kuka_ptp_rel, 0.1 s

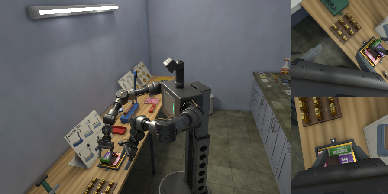R joints 89 2 -116 63 -37 6 -78, 671 38 71, 27 40 -87, 83 -56 0, 75. L joints 109 42 -111 121 -71 -20 -11, 559 278 205, 48 2 -88, 3 -100 0, 109. Torso joints 760. Base. Camera 659 1259 1076, -24 -88 -41, -96 29 -6

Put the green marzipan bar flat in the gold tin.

R: PTP_REL {A1 -0.19, A2 -0.10, A3 -0.07, A4 -0.20, A5 0.11, A6 -0.03, A7 -0.09}
R: GRIP(65.2)
L: PTP_REL {A1 -0.01, A2 0.05, A3 0.00, A4 -0.01, A5 0.03, A6 -0.01, A7 -0.05}
